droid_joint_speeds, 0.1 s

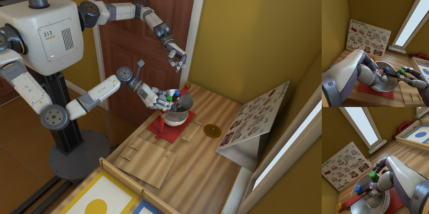R joints 53 4 -69 93 -6 -75 143, 629 140 1053, 55 71 -44, 75 -65 -10, 37, tips 15 21 124, 24 73 125, 6 73 125, -10 40 66, -21 39 59. L joints 55 79 -56 117 61 -36 89, 575 285 1115, 32 -69 -65, -91 -42 0, 0, tips 24 -46 83, 17 -51 125, 6 -44 76, -10 -40 71, -23 -39 63. Torso joints 759. Base. Camera 960 -500 1686, -36 63 -69, 83 55 8

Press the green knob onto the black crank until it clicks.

[-0.02, 0.10, 0.03, 0.20, 0.03, -0.09, -0.03, 0.61, 0.000, 0.000, 0.000, 0.000, 0.000, 0.000, 0.000, 0.000, 0.000, 0.000, 0.000, 0.000, 0.000, 0.000, 0.000, 0.13, -0.23, 0.01, -0.02, -0.11, -0.36, -0.13, 1.00, -0.014, 0.005, -0.007, 0.005, 0.011, -0.003, 0.000, 0.000, 0.000, 0.000, 0.000, 0.000, 0.000, 0.000, 0.000, 0.000, 0.000, 0.000, 0.00]
